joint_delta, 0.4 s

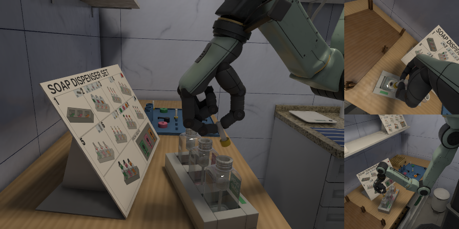R joints -49 11 116 -7 -111 20, 374 339 189, -31 -16 -94, 85 40 -35, 0, tips 22 41 128, 25 66 131, 8 53 80, -14 50 72. Torso joints 755. Base. Camera 295 766 341, 36 -89 -28, -92 -39 4

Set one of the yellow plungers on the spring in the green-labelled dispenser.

R497492478509531506500t500502499i500497499m500500500r500499500 B500500500
